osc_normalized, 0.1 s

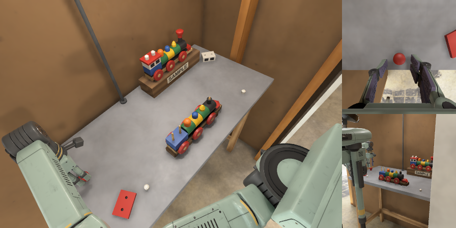R 716 338 67, 0 0 -100, -100 -1 0, 58. Base. Camera 303 227 667, 46 -38 -81, -72 -69 -9

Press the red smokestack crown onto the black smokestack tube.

[0.001, 0.000, -0.062, 0.000, 0.000, 0.000, 0.04, 0.000, 0.000, 0.000]
